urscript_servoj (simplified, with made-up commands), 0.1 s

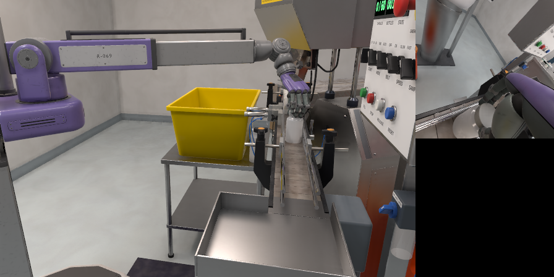R joints 21 90 306 -36 -82 78, 770 -381 103, 0 0 -100, -13 -99 0, 32, tips 0 19 120, 21 63 122, 5 71 122, -12 65 119, -28 67 108. Torso joints 687. Camera -88 -1136 373, 52 80 -31, 84 -54 0
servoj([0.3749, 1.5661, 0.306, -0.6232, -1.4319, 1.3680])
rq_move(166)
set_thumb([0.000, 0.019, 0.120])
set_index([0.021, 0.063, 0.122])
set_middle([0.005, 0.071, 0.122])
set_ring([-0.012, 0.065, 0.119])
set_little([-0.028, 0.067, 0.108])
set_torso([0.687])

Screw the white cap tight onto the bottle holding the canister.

servoj([0.3760, 1.5682, 0.305, -0.6219, -1.4332, 1.3713])
rq_move(203)
set_thumb([0.004, 0.028, 0.119])
set_index([0.021, 0.060, 0.121])
set_middle([0.005, 0.068, 0.121])
set_ring([-0.012, 0.064, 0.118])
set_little([-0.028, 0.066, 0.108])
set_torso([0.686])
